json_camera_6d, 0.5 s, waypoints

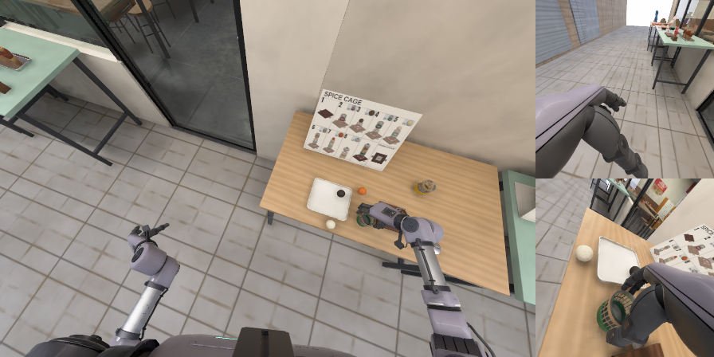R 441 176 815, 0 36 93, -65 -71 27, 72, tips 15 3 124, 24 90 126, 5 90 125, -11 40 66, -27 37 59. L -465 199 743, -1 -24 97, 98 -18 -3, 96, tips 15 12 123, 26 -105 124, 5 -106 125, -16 -106 122, -40 -102 103. Base. Camera 878, 0 -36 -93
{"right": {"position": [0.441, 0.176, 0.815], "rotation": [-0.762, 0.603, -0.237, -0.648, -0.710, 0.275], "gripper": 0.072, "thumb": [0.015, 0.003, 0.124], "index": [0.024, 0.090, 0.126], "middle": [0.005, 0.090, 0.125], "ring": [-0.011, 0.040, 0.066], "little": [-0.027, 0.037, 0.059]}, "left": {"position": [-0.465, 0.199, 0.743], "rotation": [-0.178, -0.955, -0.239, 0.984, -0.175, -0.035], "gripper": 0.096, "thumb": [0.015, 0.012, 0.123], "index": [0.026, -0.105, 0.124], "middle": [0.005, -0.106, 0.125], "ring": [-0.016, -0.106, 0.122], "little": [-0.040, -0.102, 0.103]}, "base": [0.000, 0.000, 0.000]}

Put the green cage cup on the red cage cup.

{"right": {"position": [0.441, 0.176, 0.814], "rotation": [-0.761, 0.603, -0.237, -0.648, -0.710, 0.275], "gripper": 0.061, "thumb": [0.015, 0.010, 0.124], "index": [0.024, 0.086, 0.126], "middle": [0.005, 0.084, 0.125], "ring": [-0.011, 0.040, 0.065], "little": [-0.027, 0.037, 0.059]}, "left": {"position": [-0.465, 0.199, 0.742], "rotation": [-0.178, -0.955, -0.239, 0.984, -0.175, -0.035], "gripper": 0.096, "thumb": [0.015, 0.012, 0.123], "index": [0.026, -0.105, 0.124], "middle": [0.005, -0.106, 0.125], "ring": [-0.016, -0.106, 0.122], "little": [-0.040, -0.102, 0.103]}, "base": [0.000, 0.000, 0.000]}
